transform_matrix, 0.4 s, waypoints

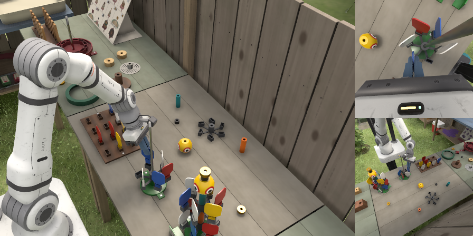R 470 101 989, 20 -28 -94, -83 -56 0, 2. Base. Camera 98 -665 1939, 40 61 -68, 84 -54 1
matrix: 0.528 -0.826 0.195 0.470 -0.776 -0.563 -0.282 0.101 0.343 -0.002 -0.939 0.989; gripper: 0.002
base: 0.000 0.000 0.000

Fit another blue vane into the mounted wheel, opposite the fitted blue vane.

matrix: 0.528 -0.827 0.195 0.471 -0.777 -0.563 -0.282 0.102 0.343 -0.003 -0.939 0.980; gripper: 0.000
